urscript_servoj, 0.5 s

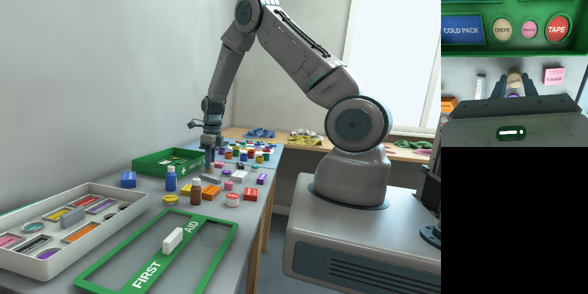R joints 18 42 -17 103 19 38 -49, 501 -263 834, 0 0 -100, 6 -100 0, 34. Torso joints 506. Base. Camera 155 599 1097, 33 -92 -20, -94 -35 6
servoj([0.3202, 0.7387, -0.2918, 1.7965, 0.3257, 0.6569, -0.8572])
rq_move(176)
set_torso([0.506])
set_base([0.000, 0.000, 0.0000])

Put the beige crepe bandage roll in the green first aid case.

servoj([0.2799, 0.6734, -0.3244, 1.7419, 0.2896, 0.7780, -0.7948])
rq_move(179)
set_base([0.000, 0.000, 0.0002])
